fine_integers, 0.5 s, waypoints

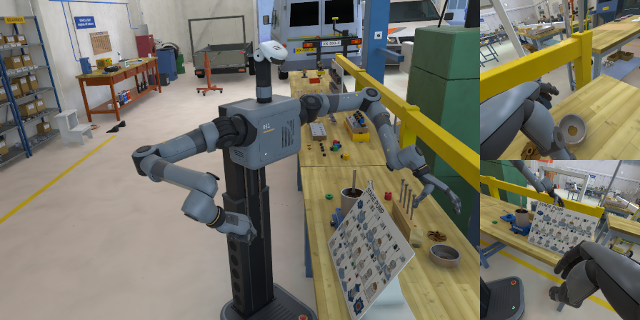R 332 -381 284, -32 27 -91, 64 77 0, 24, tips 17 26 124, 25 67 125, 6 67 125, -13 40 66. L 626 322 206, 18 -36 -91, -87 -50 3, 96, tips 17 23 116, 30 -117 117, 6 -118 118, -19 -118 115. Base. Camera 1100 -937 933, -74 56 -38, 62 78 -7
33170,-38112,28408,-9330,-25607,-2033,2418,1708,2645,12354,2535,6720,12489,560,6708,12451,-1308,3997,6643,62581,32176,20555,24843,-14280,4998,9600,1673,2322,11644,3025,-11671,11742,560,-11787,11840,-1908,-11754,11483,0,0,0

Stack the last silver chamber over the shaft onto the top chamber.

33188,-38141,28385,-9326,-25604,-2034,2432,1715,2635,12354,2507,6798,12477,560,6768,12453,-1313,3997,6652,65588,33774,8444,28643,-7597,6426,9600,1680,2300,11656,3030,-11603,11780,560,-11736,11898,-1938,-11747,11489,-17,0,5
